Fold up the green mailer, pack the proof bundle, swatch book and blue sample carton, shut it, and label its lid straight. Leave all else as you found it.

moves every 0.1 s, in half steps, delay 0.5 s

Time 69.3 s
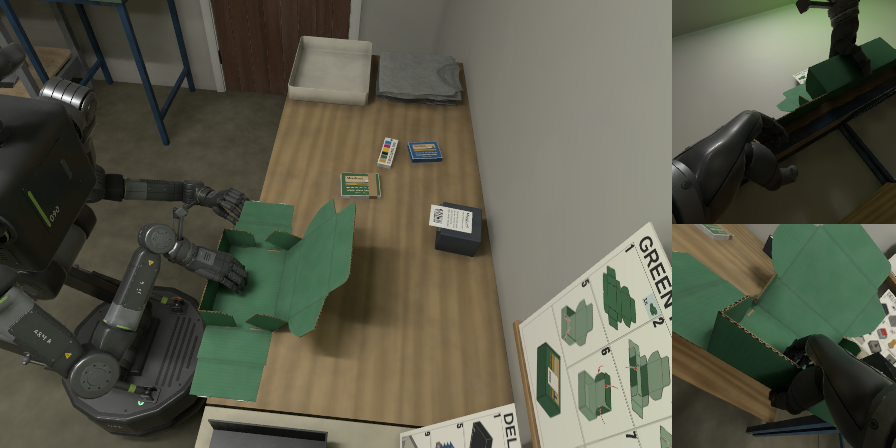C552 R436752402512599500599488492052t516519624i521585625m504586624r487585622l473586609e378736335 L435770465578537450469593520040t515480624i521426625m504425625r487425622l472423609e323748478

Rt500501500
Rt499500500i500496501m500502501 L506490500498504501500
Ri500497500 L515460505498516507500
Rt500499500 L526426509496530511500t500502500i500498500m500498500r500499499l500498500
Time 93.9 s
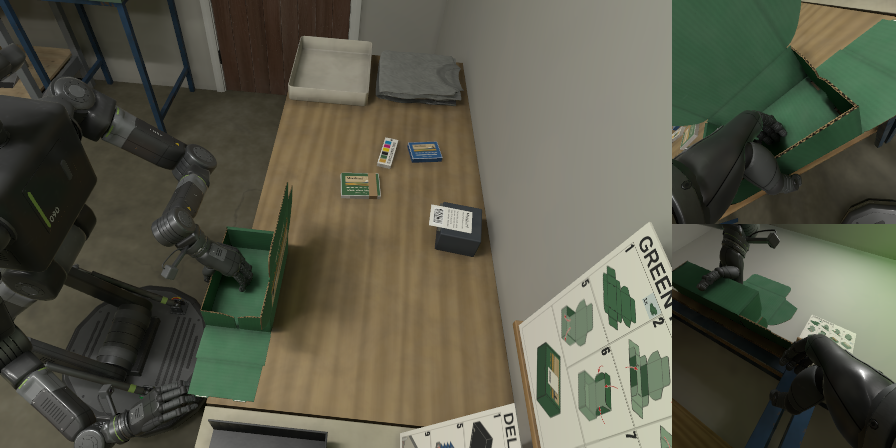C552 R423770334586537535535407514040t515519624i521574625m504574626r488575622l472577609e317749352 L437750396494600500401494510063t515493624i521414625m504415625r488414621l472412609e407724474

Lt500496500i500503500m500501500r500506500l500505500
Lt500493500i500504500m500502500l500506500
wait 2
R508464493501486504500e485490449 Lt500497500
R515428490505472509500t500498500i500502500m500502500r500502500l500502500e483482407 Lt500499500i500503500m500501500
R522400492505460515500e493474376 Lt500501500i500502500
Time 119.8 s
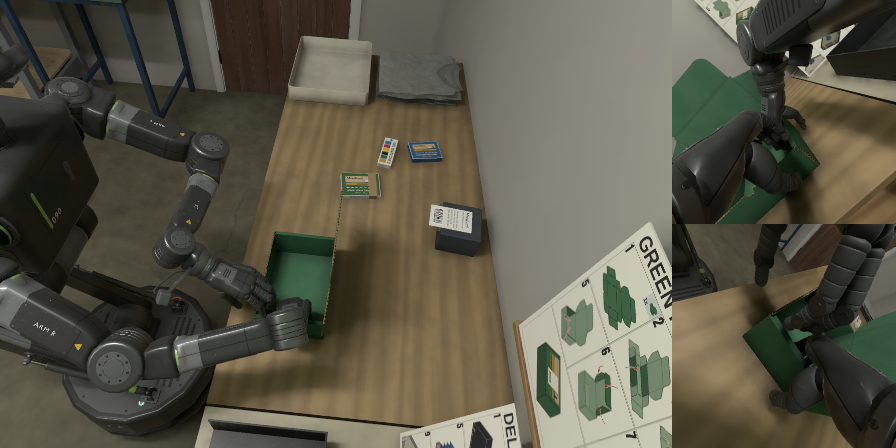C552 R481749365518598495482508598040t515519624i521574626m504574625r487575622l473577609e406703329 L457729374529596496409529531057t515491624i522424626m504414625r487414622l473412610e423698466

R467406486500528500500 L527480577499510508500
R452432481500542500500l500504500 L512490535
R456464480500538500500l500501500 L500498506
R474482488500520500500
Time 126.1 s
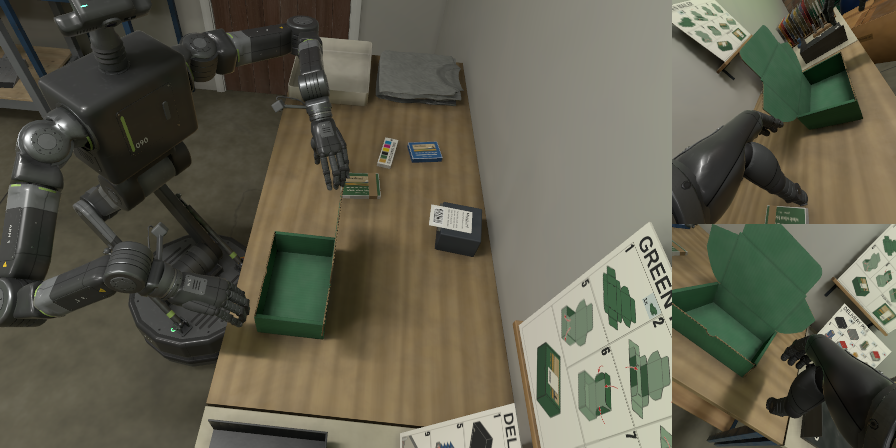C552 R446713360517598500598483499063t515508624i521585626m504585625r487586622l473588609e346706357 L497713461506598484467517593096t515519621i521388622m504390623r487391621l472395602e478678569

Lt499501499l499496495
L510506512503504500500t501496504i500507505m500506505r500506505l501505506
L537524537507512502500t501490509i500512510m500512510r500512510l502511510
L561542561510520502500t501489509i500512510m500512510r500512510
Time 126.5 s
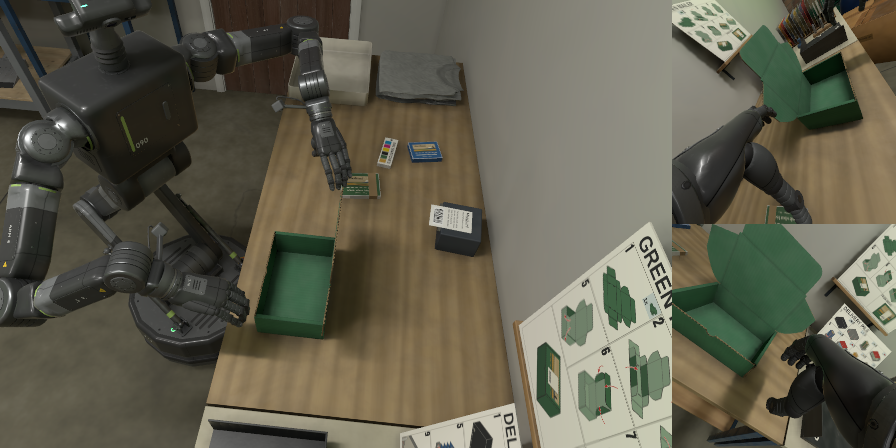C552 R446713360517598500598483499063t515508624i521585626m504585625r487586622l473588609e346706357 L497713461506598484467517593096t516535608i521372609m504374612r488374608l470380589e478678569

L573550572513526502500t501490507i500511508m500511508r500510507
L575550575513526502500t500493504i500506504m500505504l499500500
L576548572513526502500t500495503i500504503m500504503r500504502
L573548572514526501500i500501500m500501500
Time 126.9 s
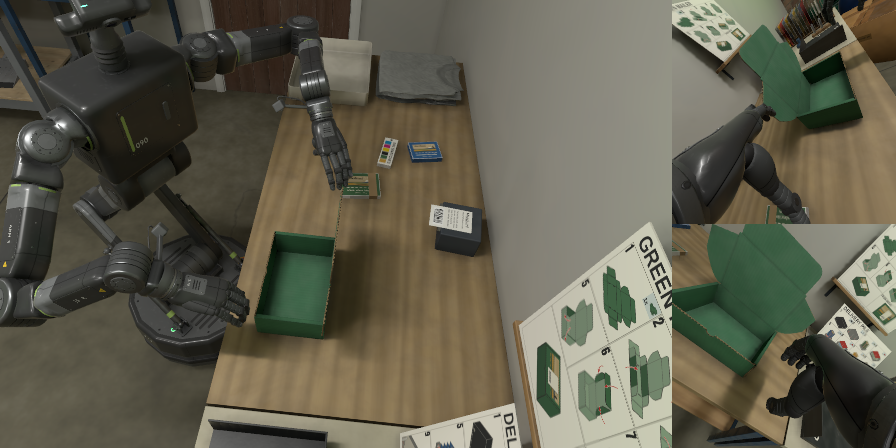C552 R446713360517598500598483499063t515508624i521585626m504585625r487586622l473588609e346706357 L498714462506599485468516593096t514534608i521374610m504373611r488373608l471381590e478678569

L571548570514526501500t500499500i500506502m500504501
L557540557511522501500t500505497i500501500m500501500
L536524535t500499500i500498499
L513508515503506500500t500489503i500503501m500502500
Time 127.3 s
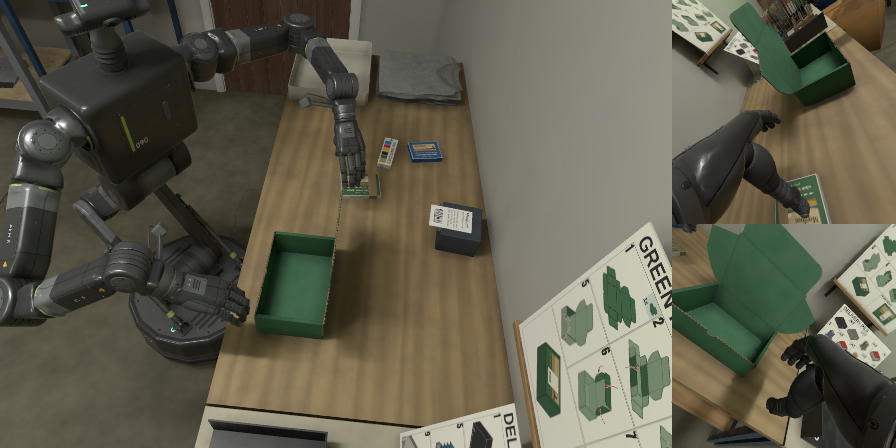C552 R446713360517598500598483499063t515508624i521585626m504585625r487586622l473588609e346706357 L511723475502600492483508598096t515522618i521386619m504385621r488385617l473392599e475677572

L503498503502502499500t500478506i500509503m500505501
Lt501477506i499512504m500506502
Lt500508498i500495499m500497500l499497498
L497498500i500491497
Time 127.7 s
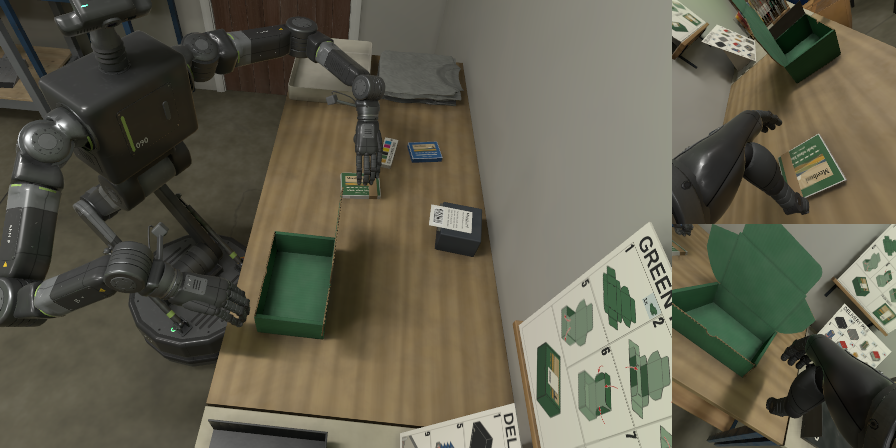C552 R446713360517598500598483499063t515508624i521585626m504585625r487586622l473588609e346706357 L524732487499600499498501600096t515522618i521389621m504388622r488386617l472391599e476680571

Ll500498499
hold
hold
L497498500
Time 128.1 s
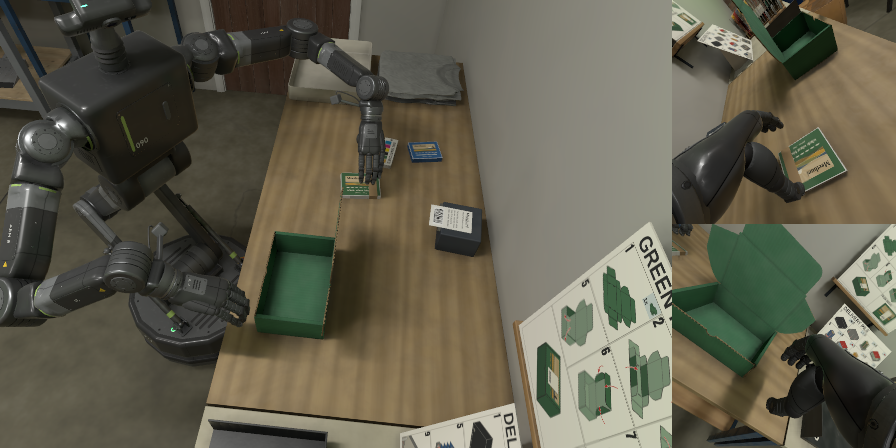C552 R446713360517598500598483499063t515508624i521585626m504585625r487586622l473588609e346706357 L525732488500600500499500600094t515503624i521396623m504392623r488386617l472391599e477680570

hold
hold
L497530500
L497562500500498500500
L497580500
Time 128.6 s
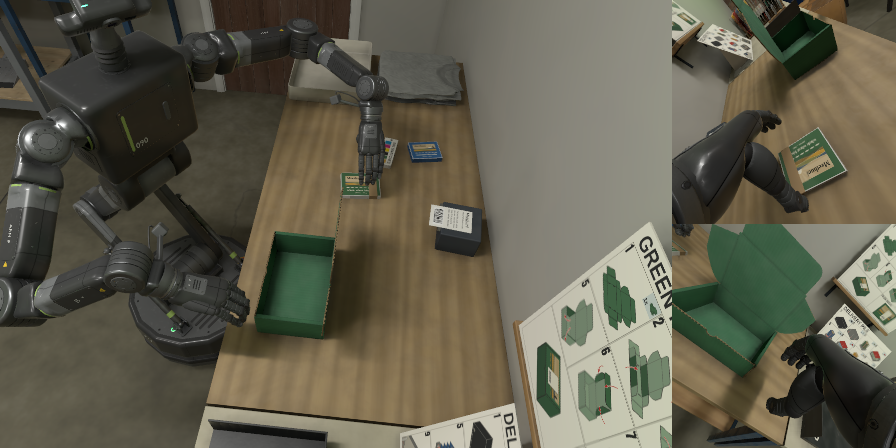C552 R446713360517598500598483499063t515508624i521585626m504585625r487586622l473588609e346706357 L525732488500600500499500600096t515519619i521387620m504387622r488386617l472389597e477680570

L500568500e502514493
L499554498
L497544500
L497528500
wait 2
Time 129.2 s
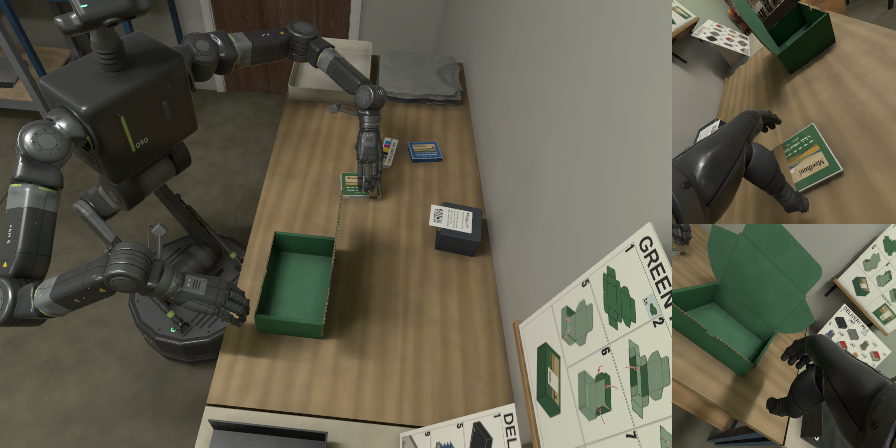C552 R446713360517598500598483499063t515508624i521585626m504585625r487586622l473588609e346706357 L524742488500600500498500600096t515519619i521387620m504387622r488386617l472389597e477683569

Lt500497502i500502502m500503502r500502502l500502502
Lt500492504i500508504m500509503r500508504l500507505
Lt500488505i500513505m500513503r500512504l500509506
Lt500489504i500514504m500512502r500512502l500511507
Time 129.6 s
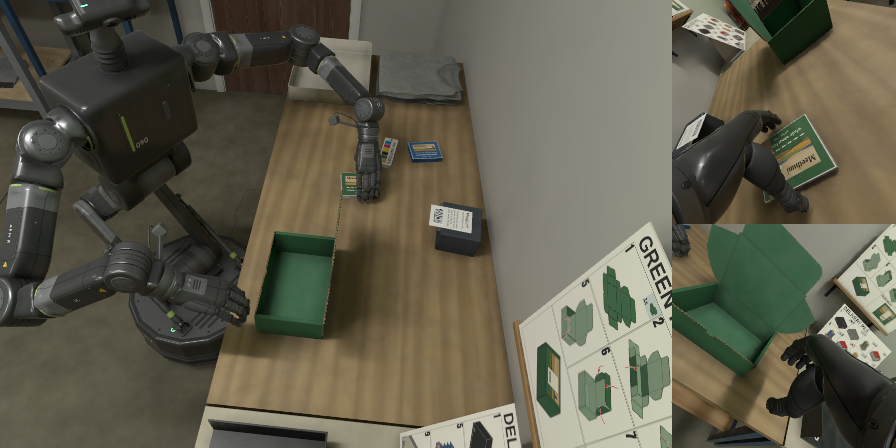C552 R446713360517598500598483499063t515508624i521585626m504585625r487586622l473588609e346706357 L525751488500600500498500600096t515519619i521387620m504387622r488386617l472389597e477685568

Lt500490502r500510501l500509505
Lt500498500i500502500m500501500l500507503
Lt500489502i500508501m500504500r500502500
Lt500471503i500517502m500509500r500504501
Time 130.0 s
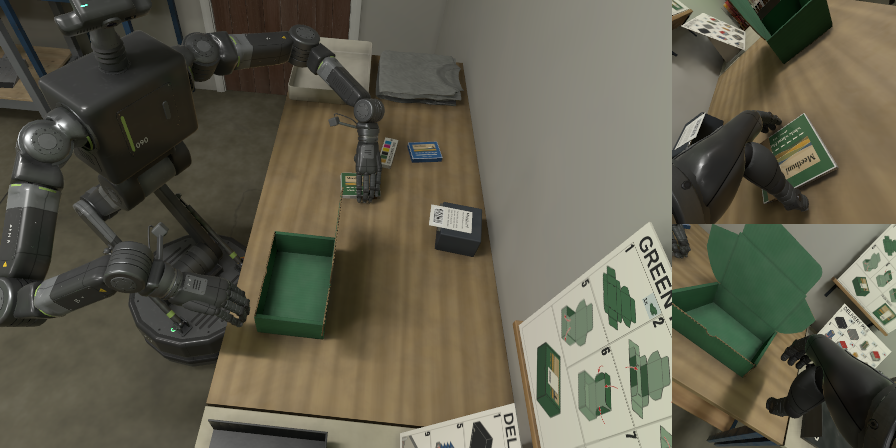C552 R446713360517598500598483499063t515508624i521585626m504585625r487586622l473588609e346706357 L525751488500600500498500600096t515517621i521389622m504390623r488389619l472391599e477685568

Lt501456501i499524502m500513500r500506501
hold
Lt501452500i499528500m500517499l500503502
Lt501453500l500504502
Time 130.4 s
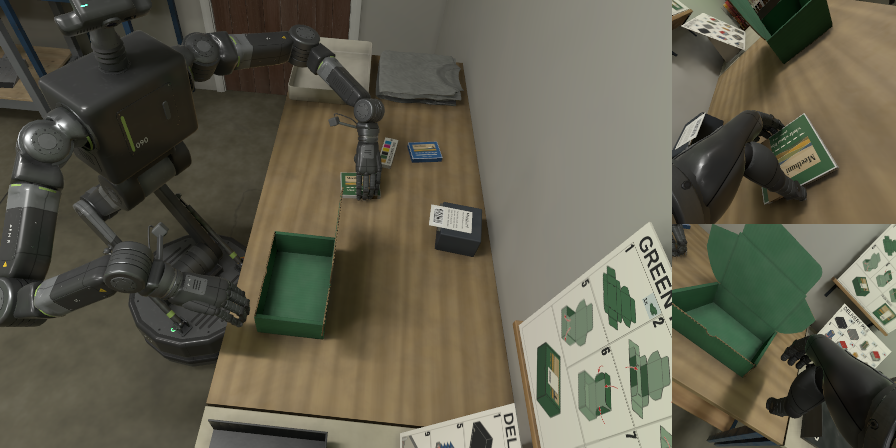C552 R446713360517598500598483499063t515508624i521585626m504585625r487586622l473588609e346706357 L525751488500600500498500600094t515509623i521400625m504400625r488401622l472405607e477685568

hold
Lm501516500
L498476501
L498436501
L499394498
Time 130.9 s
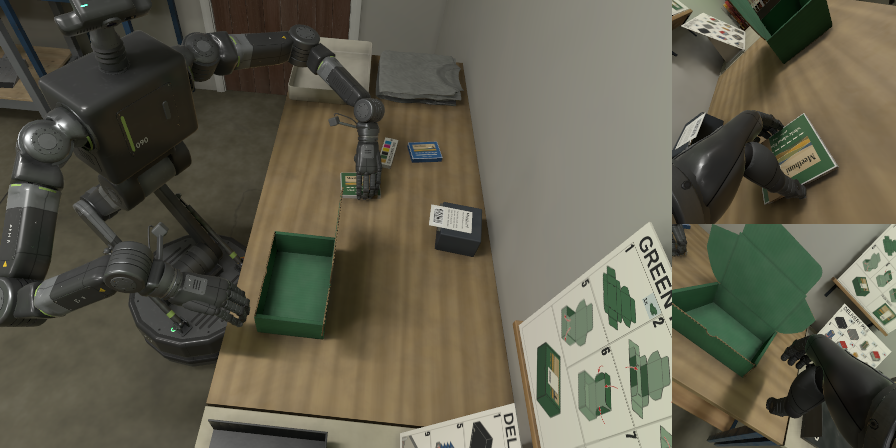C552 R446713360517598500598483499063t515508624i521585626m504585625r487586622l473588609e346706357 L525751488500600500498500600090t515507624i521402625m504402625r487401622l472406607e477685568

L495376497
L472384482
L439406463500502500500
L402436439t499452500
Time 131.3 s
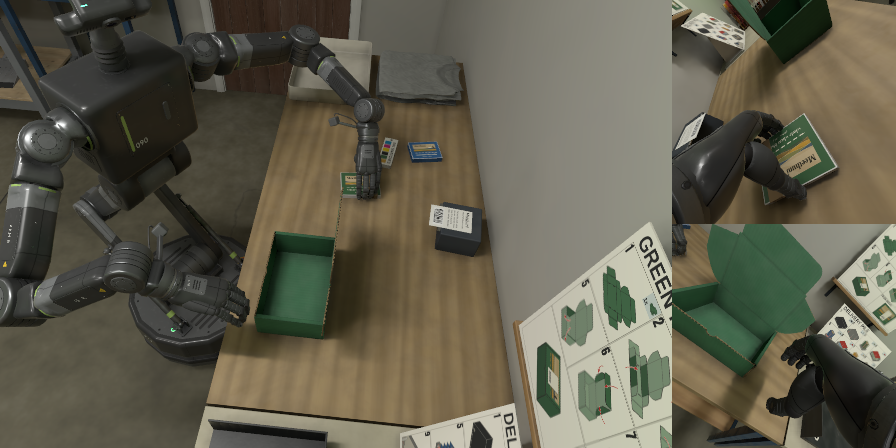C552 R446713360517598500598483499063t515508624i521585626m504585625r487586622l473588609e346706357 L524750488500600500499500600090t515508624i521403625m504402625r488402622l472409609e477685568

L378468423500504500500e505488496
L367490414500504500500e513498484
L366500407500506500500
L379500393498506501500
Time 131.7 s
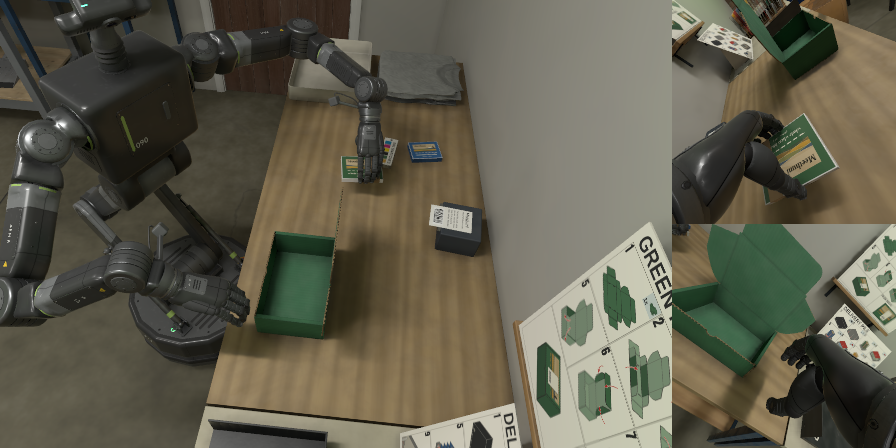C552 R446713360517598500598483499063t515508624i521585626m504585625r487586622l473588609e346706357 L523730487500600500498500600090t516508624i521403625m504402625r488402622l472409609e476680570

L398500376498506501500
L427496360498506501500
L451494349
L469492342500504500500e543516339
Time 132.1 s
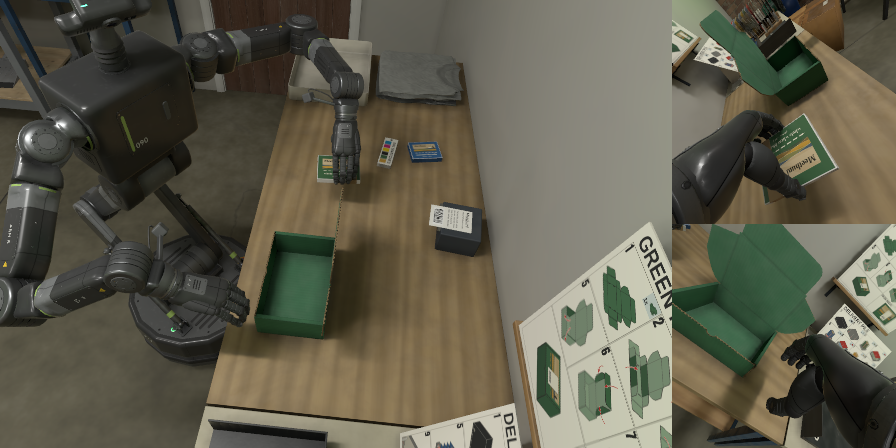C552 R446713360517598500598483499063t515508624i521585626m504585625r487586622l473588609e346706357 L504723474501600500500500600090t515508624i521403625m504402625r488402622l472409609e477678570

L475494342500504500500e529508338
L482494344499506498500e515502339
L492498351e500504350
L508500356499504498500e488500357
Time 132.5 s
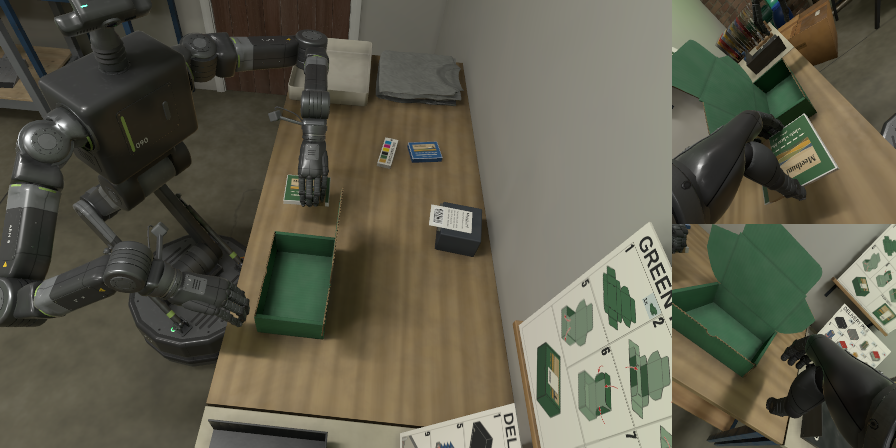C552 R446713360517598500598483499063t515508624i521585626m504585625r487586622l473588609e346706357 L484723452500600500504500600090t515508624i521403625m504402625r488402622l472409609e485683554

L521504365499504498500e477498369
L525504397e476498399
L517500440497502500500e484498442
L510498481
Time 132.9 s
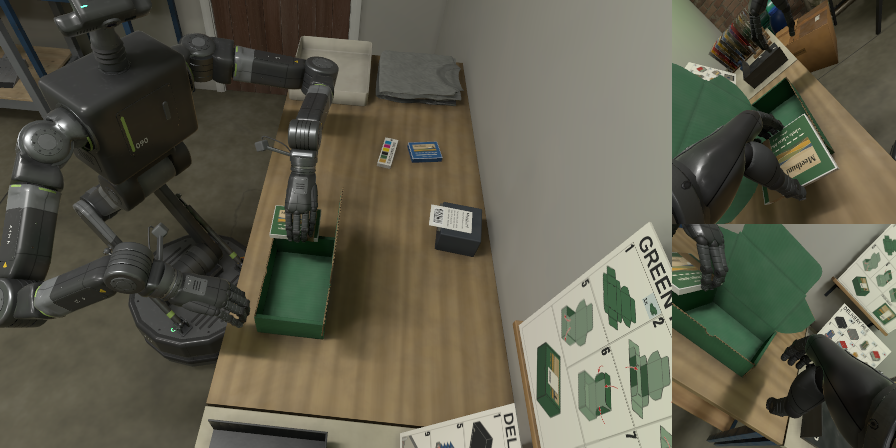C552 R446713360517598500598483499063t515508624i521585626m504585625r487586622l473588609e346706357 L478723419500600501508499600090t514508624i521403625m504402625r488402622l472409609e491685516

L506498500
hold
L500498503499500498500
hold
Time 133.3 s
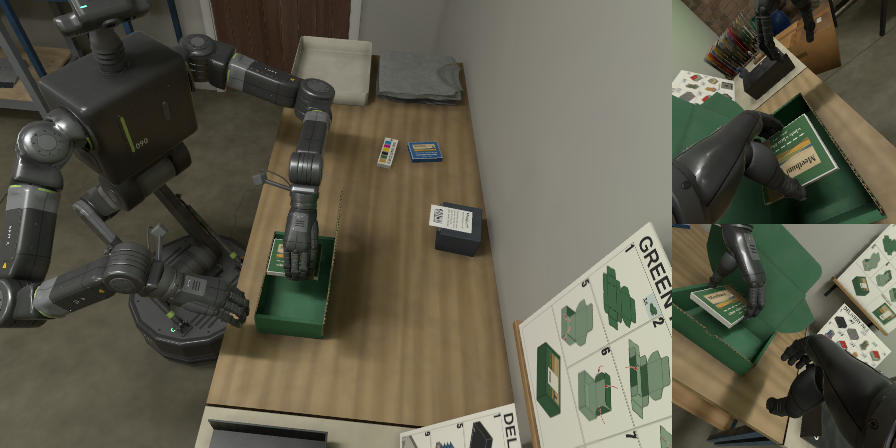C552 R446713359517598500598483499063t515508624i521585626m504585625r487586622l473588609e346706357 L481723397500600501510499599090t514508624i521403625m504402625r488402622l472409609e488685498

hold
hold
hold
L502496506
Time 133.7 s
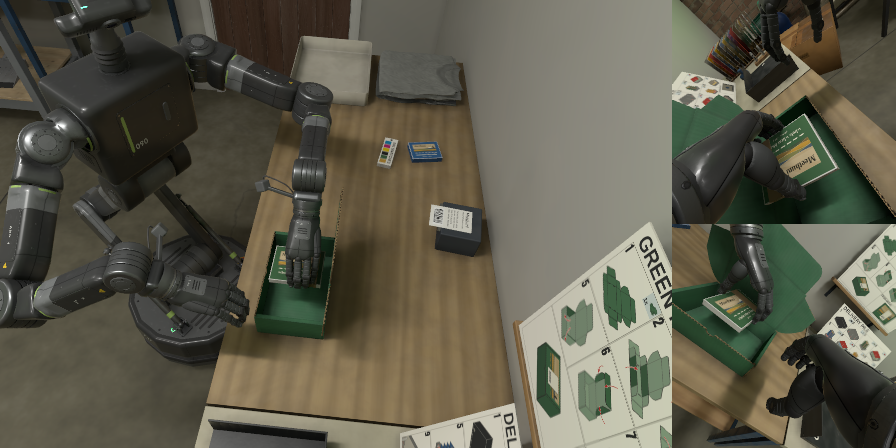C552 R446713360517598500598483499063t515508624i521585626m504585625r487586622l473588609e346706357 L482723395500600500510500599090t514508624i521403625m504402625r488402622l472409609e487685496

R501496504
Lt501452500i500526500
hold
hold
L501542504
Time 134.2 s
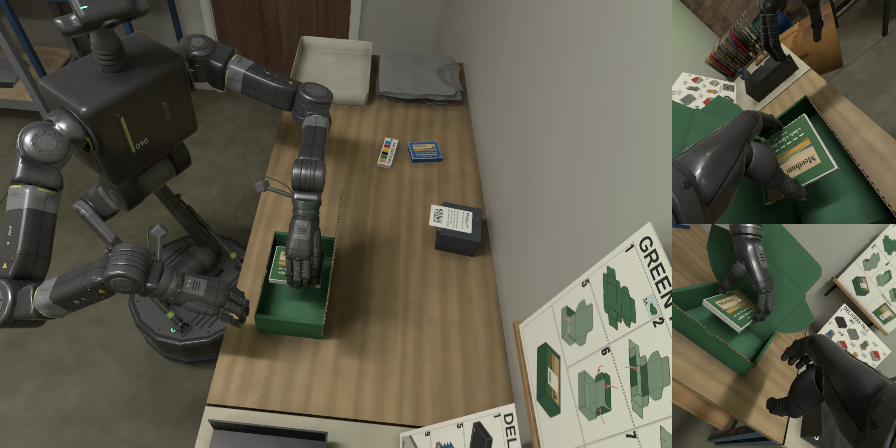C552 R446713359517598500598483499063t515508624i521585626m504585625r487586622l473588609e346706357 L482724394500600500510500599090t514508624i521403625m504402625r488402622l472409609e487685496

L501586504
L501618504
L501608502
L500586503
L498562504t501464503i500520501m500511500r500504500
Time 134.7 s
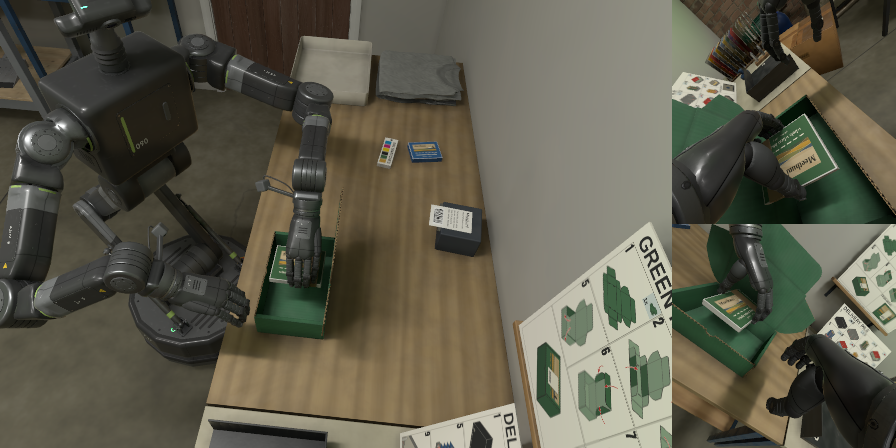C552 R446713360517598500598483499063t515508624i521585626m504585625r487586622l473588609e346706357 L482723395500600500510500599090t515508624i521403625m504402625r488402622l472409609e488685496

L500532503t500488502i500507501m500504500r500501500
L500512503t500501500i500499500m500499500r500499500
Lt500501500i500498500r500498500l500499499e502492499
Lt500501500i500498500m500498500r500498500l500498499
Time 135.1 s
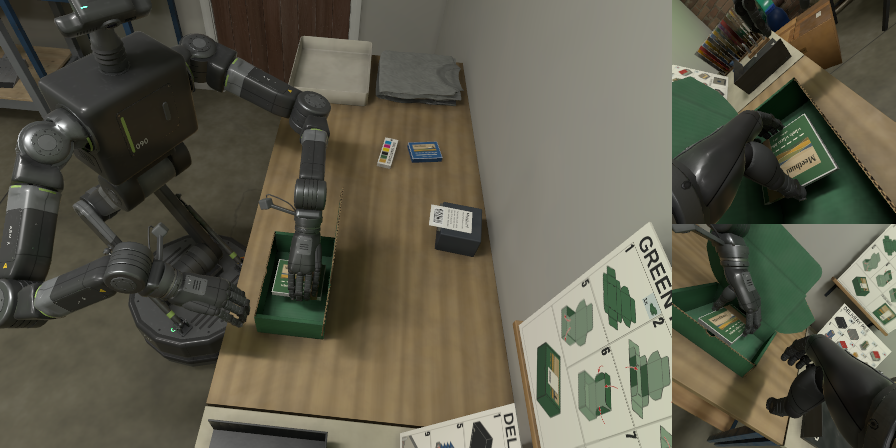C552 R446713360517598500598483499063t515508624i521585626m504585625r487586622l473588609e346706357 L483741395500600500510500599090t515508624i521403625m504402625r488402622l472409609e485694497

Li500498500m500497500r500497500l500496499
Lt500504498i500496500m500493500r500494500l500493497
Lt500507496i500491498m500492499r500492499l500490495
Lt500506497i500493498l500489494
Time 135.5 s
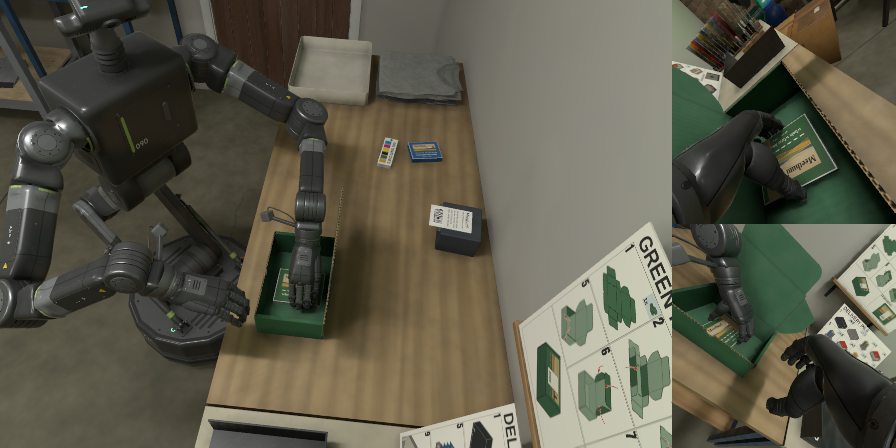C552 R446713360518598500598482499063t515508624i521585626m504585625r487586622l473588609e346706357 L483750395500600500510500599093t515510624i521402625m504402625r488401622l472409609e484699497

Lt500502499l499489494
Lt500498502
hold
hold
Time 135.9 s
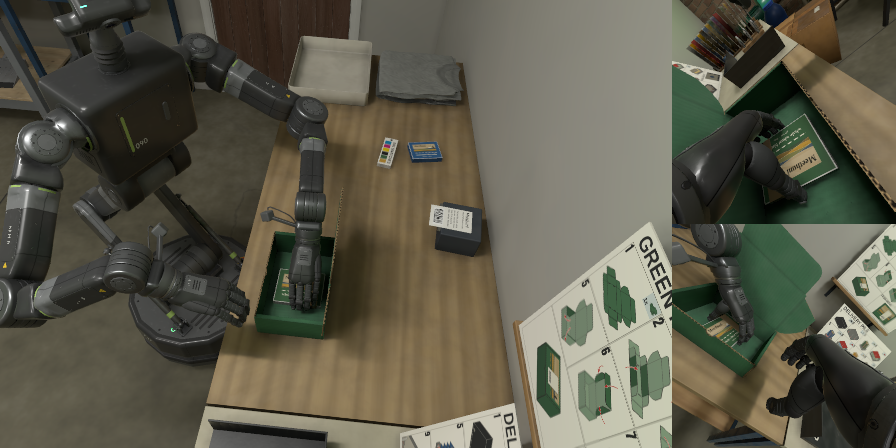C552 R446713360517598500598483499063t515508624i521585626m504585625r487586622l473588609e346706357 L483750395500600500510500599096t515512623i521399625m504398625r488397622l472405607e484698497

L500498503l500499499
hold
hold
Ll499497498e495512497
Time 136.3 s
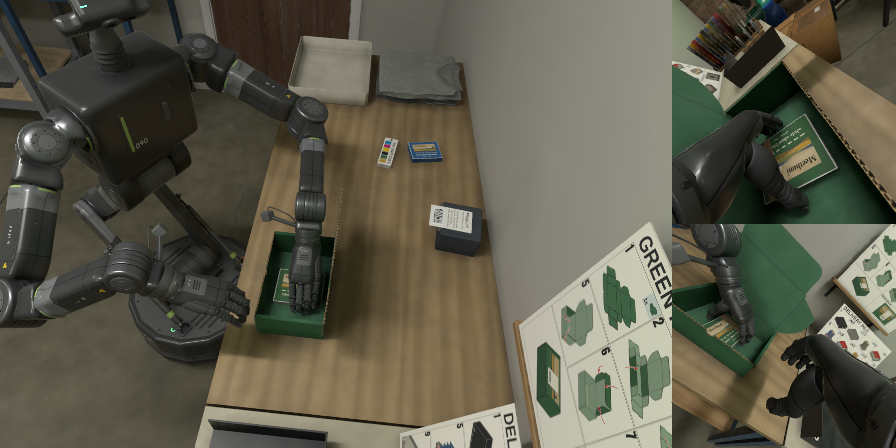C552 R446713360517598500598483499063t515508624i521585626m504585625r487586622l473588609e346706357 L483750395500600500510500599096t515516621i521392623m504392624r488391621l472395602e484698497

Le486532496
Le475552495
Le469558492
L498498501e467556489
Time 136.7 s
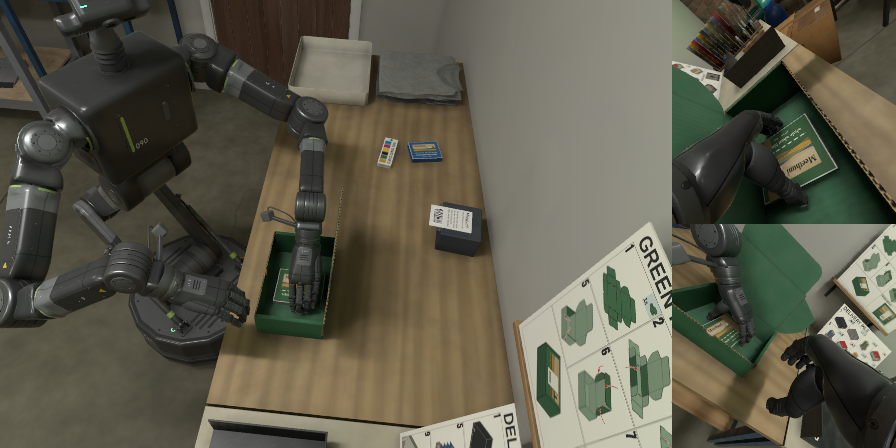C552 R446713360517598500598483499063t515508624i521585626m504585625r487586622l473588609e346706357 L483750395500600500510500599096t515515622i521392623m504392624r488391621l473396602e484698497

Le464554486
Le460554484
Le457550481
Le455546478
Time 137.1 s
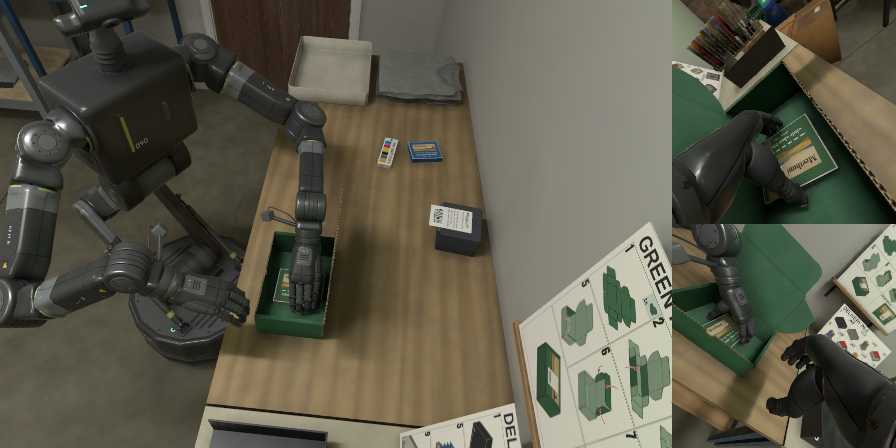C552 R446713360517598500598483499063t515508624i521585626m504585625r487586622l473588609e346706357 L483750395500600500510500599096t515514622i521392623m504392624r488391621l473396602e482703497

Le466534482
hold
hold
hold
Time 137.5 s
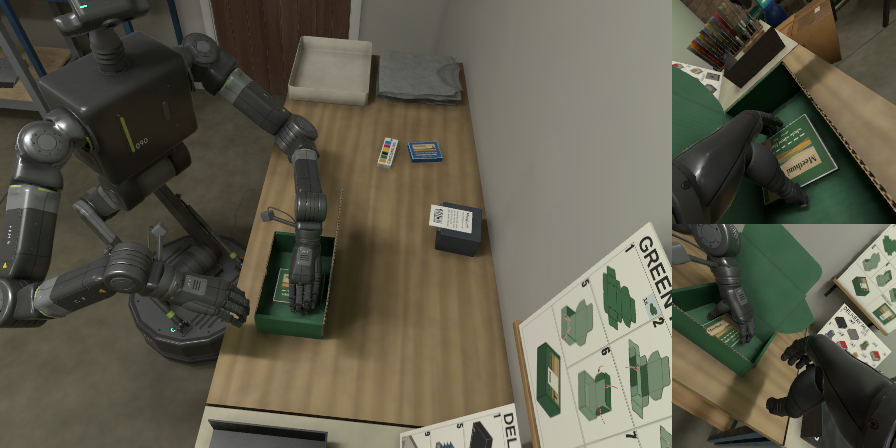C552 R446713360517598500598483499063t515508624i521585626m504585625r487586622l473588609e346706357 L483750395500600500510500599096t515514622i521392623m504392624r488391621l473396602e473715494

hold
L500448503
L498398504
L497358508
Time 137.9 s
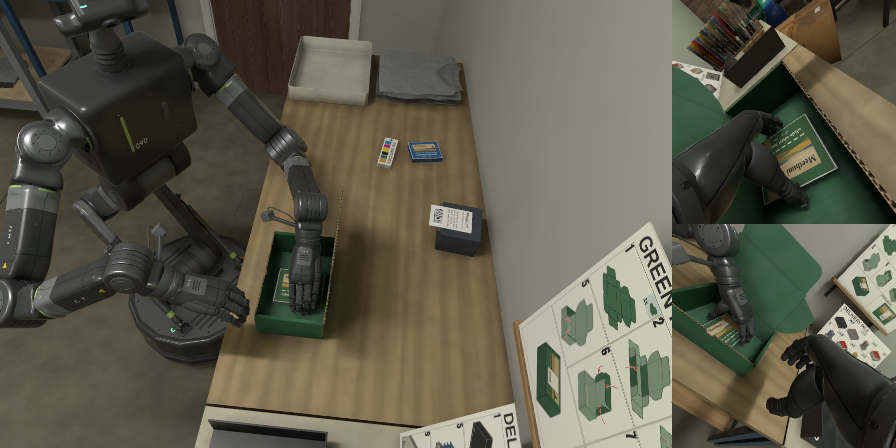C552 R446713360517598500598483499063t515508624i521585626m504585625r487586622l473588609e346706357 L483750395500600500510500599096t515514622i521392623m504392624r488391621l473396602e469720492

L491366523501496502500t500496501i500503501m500502501r500503501l500503502
L484396564501484502500t500491502i500508502m500508501r500509501l500508504
L478434609500472500500t500488502i500512502m500511501r500512501l500510505
L482470648500462500500t500492501i500508501m500511500r500512500l500508504
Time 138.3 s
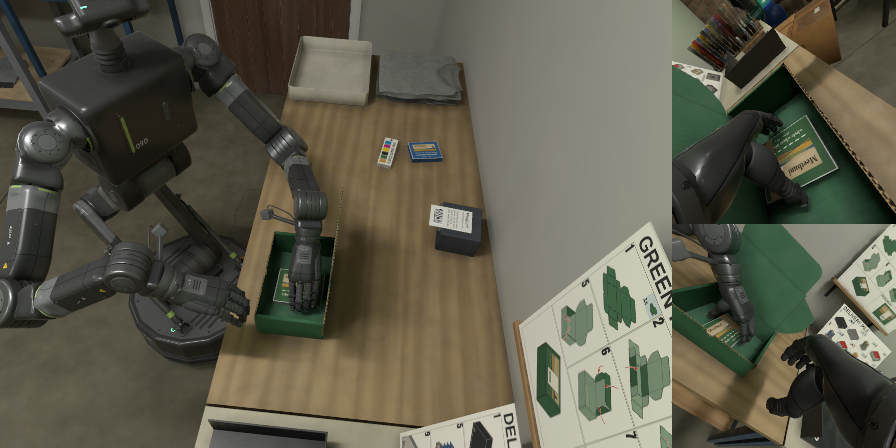C552 R446713360517598500598483499063t515508624i521585626m504585625r487586622l473588609e346706357 L483742395500600500510500599096t515514622i521392623m504392624r488391621l473396602e471717491

L493486660500460500500t500491500i500509500m500512500r500511500l500502501
L508500662501458502500t500495500i500506500m500505500r500504500l500502501
L517504663501460502500t500495500i500506500m500505500r500505500l500504502
L524506662503460503500t500498500m500501500
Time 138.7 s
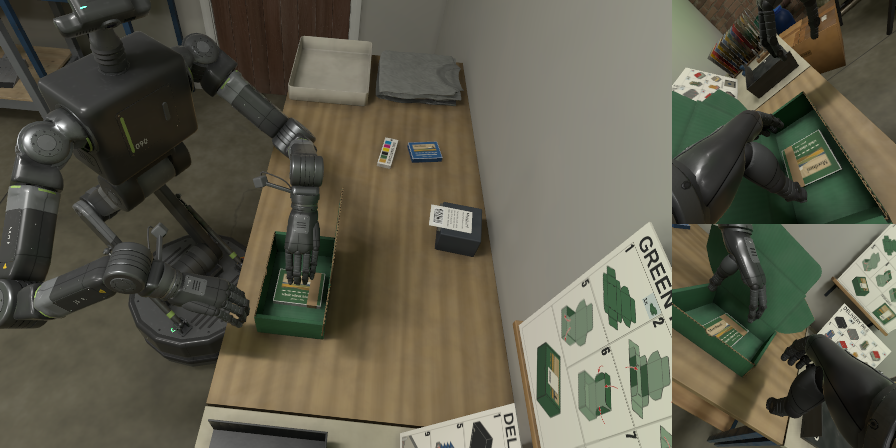C552 R446713359518598500598482499063t515508624i521585626m504585625r487586622l473588609e346706357 L481723402500600500504500600096t515508624i521397624m504397625r488397622l473401605e475711491

L528506658501460502500t500489501i500506501m500504500e475506643
L541508652501458502500t500498500i500503500m500502500e467496642
L556510644501458502500t500493500i500505500m500502500e462486639
L575512633503460500500t500502499i500499500e461476626
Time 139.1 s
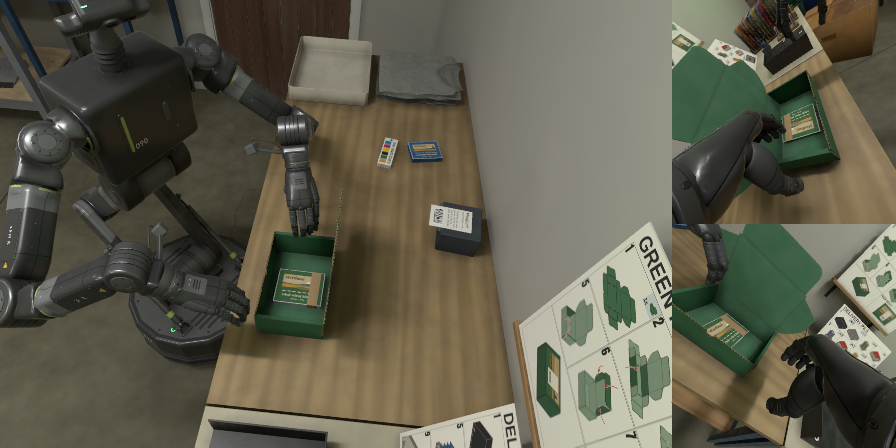C552 R446713360518598500598482499063t515508624i521585626m504585625r487586622l473588609e346706357 L481721434501600499475501597075t515498624i521409625m504408625r488409622l473407608e477719521

L590516623503462500500e461474608
R498498501 L600516612503462500500
L603516607501462502500
L604516605500462500500t500501500
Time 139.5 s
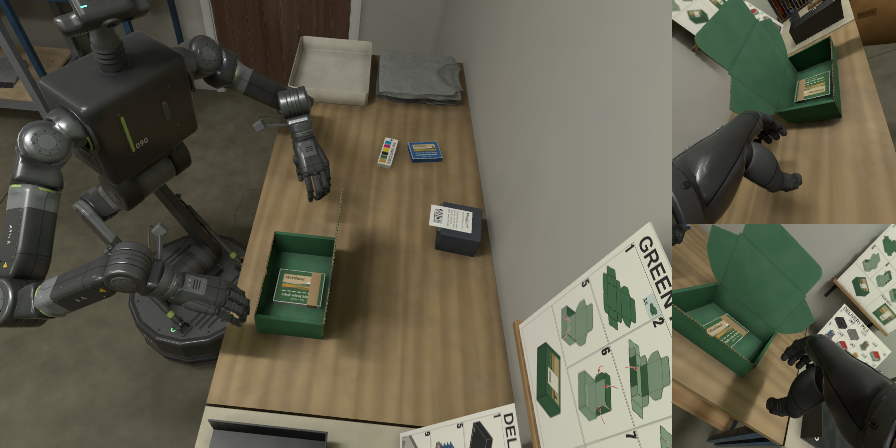C552 R446713360518598500598482499063t515508624i521585626m504585625r487586622l473588609e346706357 L486722459500600499454501589065t515492625i521413625m504411625r488411622l473410609e473720541

L603516604502462499500
L606516607502462499500
L604516605502462499500
L604516605502462499500
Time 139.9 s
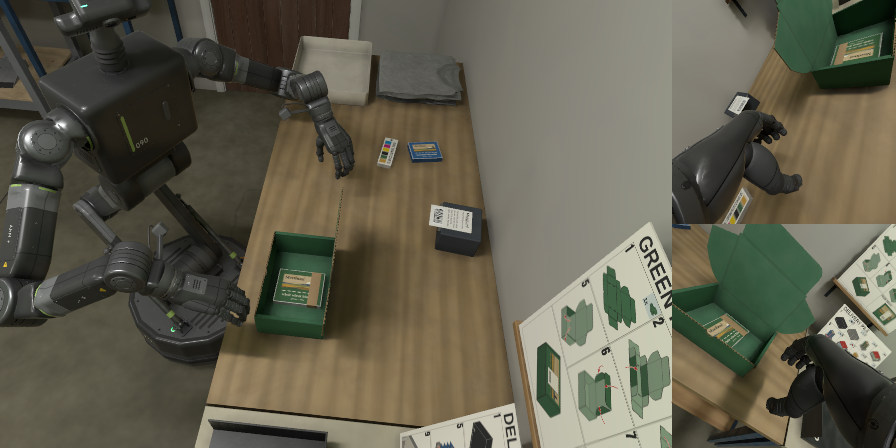C552 R446713360517598500598483499063t515508624i521585626m504585625r487586622l473588609e346706357 L506725484500600500431500572067t515494624i521412626m504412625r488411622l473410609e464714565

L604516605502462499500
L602516602502462499500
L595514595502464499500
L563508564502476499500
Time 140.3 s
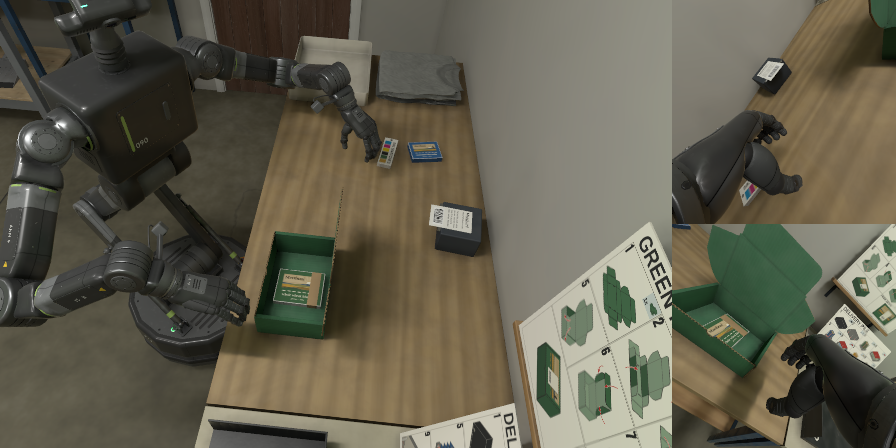C552 R446713360517598500598483499063t515508624i521585626m504585625r487586622l473588609e346706357 L526728503499600499416500554067t515494624i521412626m504412625r488411622l473410609e460711572

L533502532
hold
hold
hold
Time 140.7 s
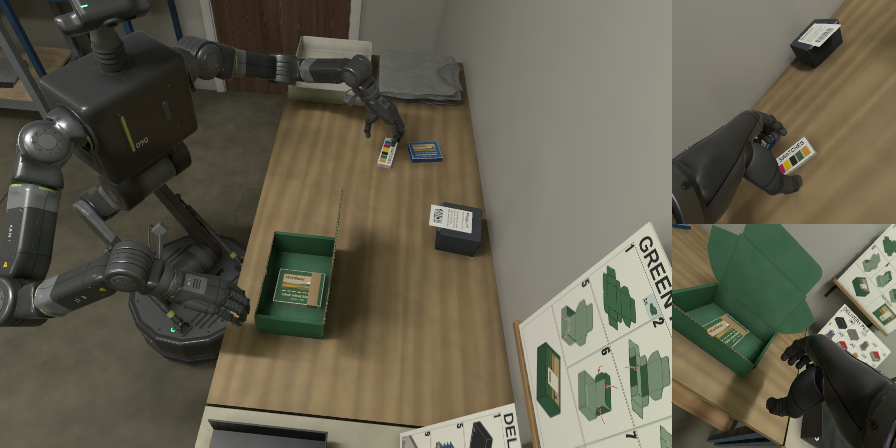C552 R446713360517598500598483499063t515508624i521585626m504585625r487586622l473588609e346706357 L542731520499600500406499535067t515494624i521412626m504412625r488411622l473410609e461709573

hold
hold
R497500497 L496500495
hold
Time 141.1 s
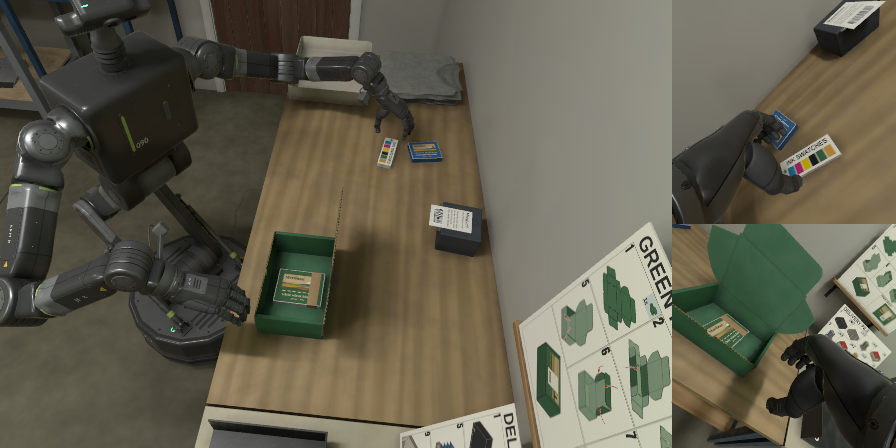C552 R446713360517598500598483499063t515508624i521585626m504585625r487586622l473588609e346706357 L549732527500600500404500527067t515494624i521412626m504412625r488411622l473410609e463708572

L496498495
hold
hold
hold
L499532498500498500500
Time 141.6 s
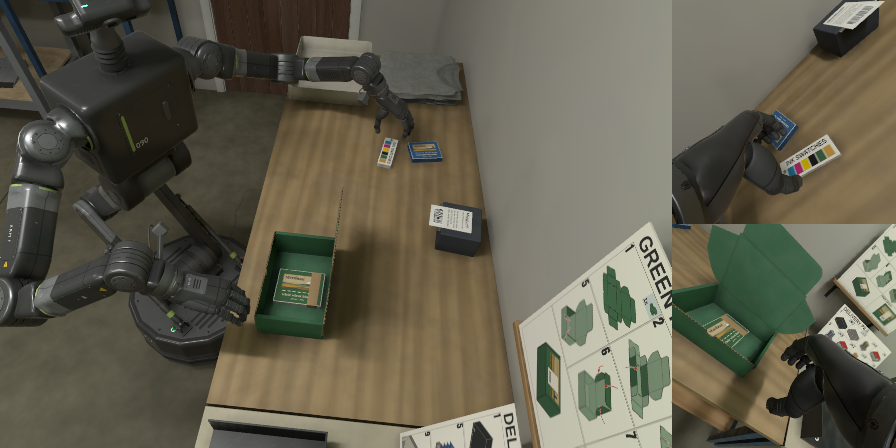C552 R446713360517598500598483499063t515508624i521585626m504585625r487586622l473588609e346706357 L549732526500600500404500527067t515494624i521412626m504412625r488411622l473410609e463708572

L499564496
L499580496
R499498498 L500566497
L499556498
L497546500
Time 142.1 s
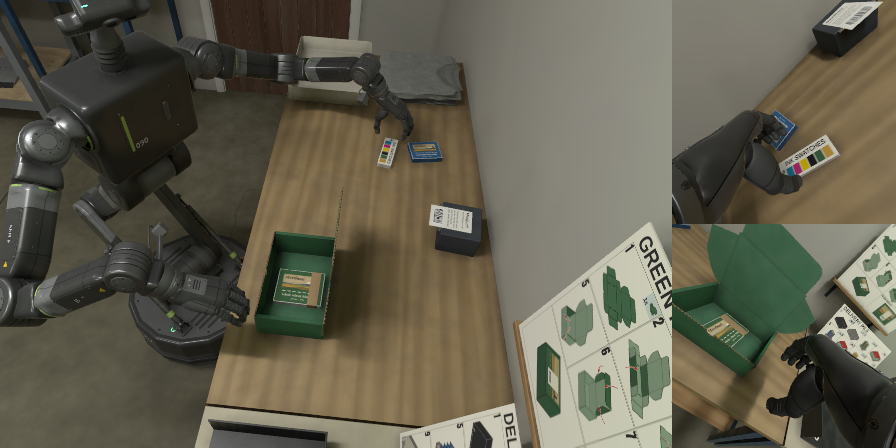C552 R446713360517598500598483499063t515508624i521585626m504585625r487586622l473588609e346706357 L549732526500600500404500527067t515494624i521412626m504412625r488411622l473410609e463709572

L497528500
hold
hold
Lt500496500i500502500m500503500r500503500l500503500
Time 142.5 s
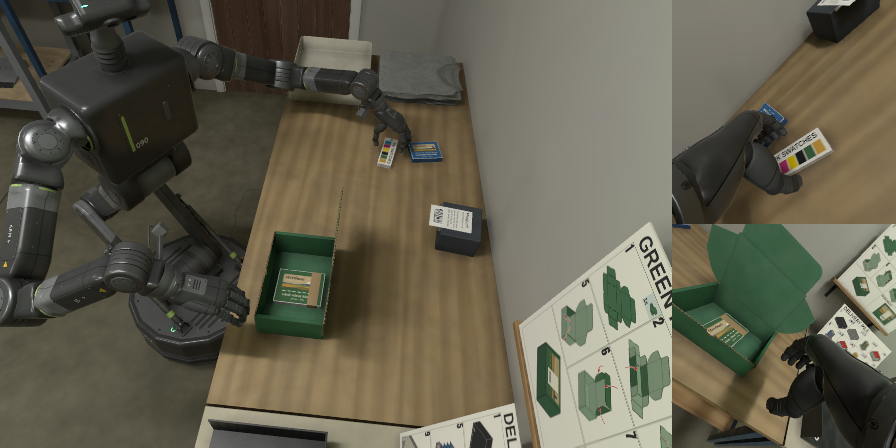C552 R446713360517598500598483499063t515508624i521585626m504585625r487586622l473588609e346706357 L549747525500600500404500527067t515494624i521412626m504412625r488411622l473410609e459715570

Lt500490500i500507500m500508500r500508500l500509500
Lt500487500i500511500m500512500r500512500l500513500
Lt500488500i500511500m500512500r500512500l500512500
Lt500490500i500512500m500512500r500512500l500511500
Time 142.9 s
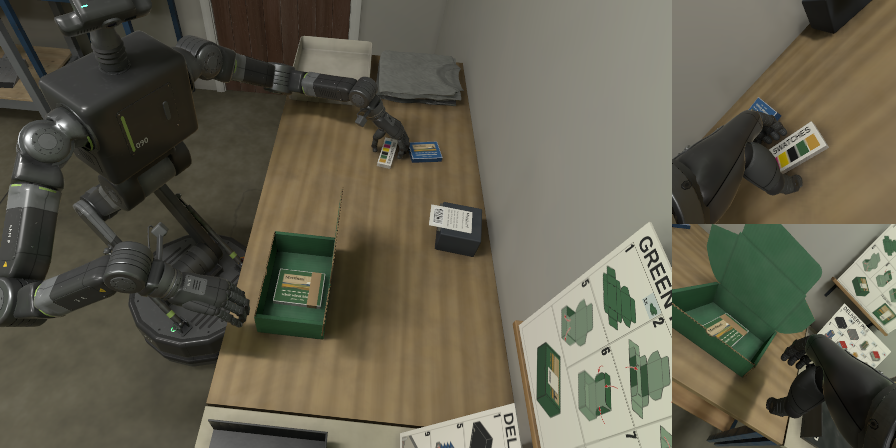C552 R446713360517598500598483499063t515508624i521585626m504585625r487586622l473588609e346706357 L549751525500600500404500527067t515494624i521412626m504412625r488411622l473410609e458716570

Lt500502500i500501500m499500500r500505500l500503500
Lt501486498i500505499m500501499
Lt502469491i499512497m500504498r500503499
Lt503460486i499520495m501510497r500507498
Li499521494
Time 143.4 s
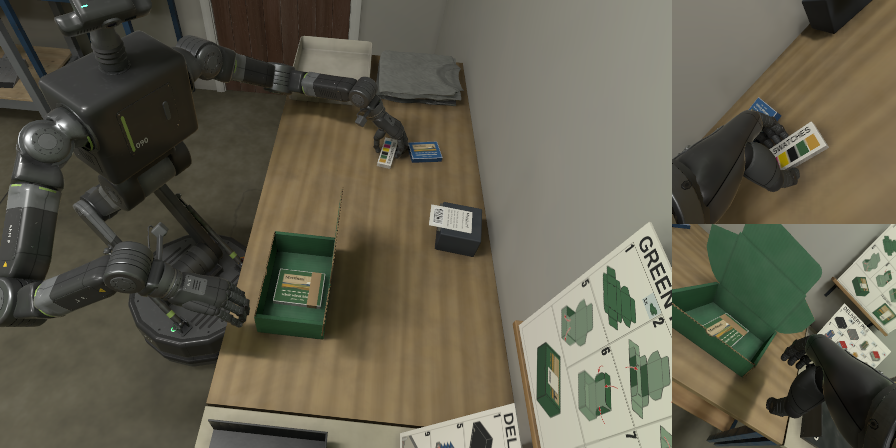C552 R446713360517598500598483499063t515508624i521585626m504585625r487586622l473588609e346706357 L549751525500600500404500527045t515482624i521422626m504423625r488423622l473423609e458716570

Lt502462485i500526492m501515496l500504500
hold
Li500526493
Lt502460485i499524494m500513497
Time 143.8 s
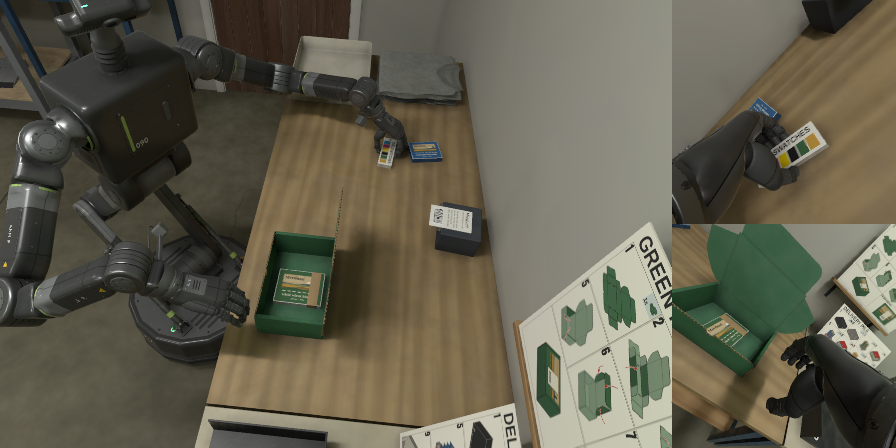C552 R446713360517598500598483499063t515508624i521585626m504585625r487586622l473588609e346706357 L549751525500600500404500527040t516480624i521425626m504425625r487426622l473426609e458716570

hold
hold
L498496501t501461485m500512496
Lt501462486i500523494r501506499
